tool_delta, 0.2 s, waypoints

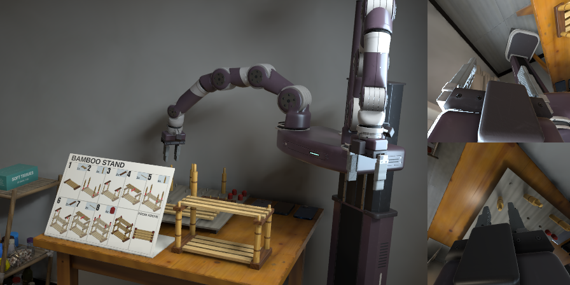R -164 521 2252, -9 98 18, 89 0 46, 40. L 431 363 1396, 0 100 -1, -45 1 89, 94. Base. Camera 695, 1 19 98, 100 -5 0

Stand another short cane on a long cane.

R494499525500500500500 L500500500499499501500 B500500500
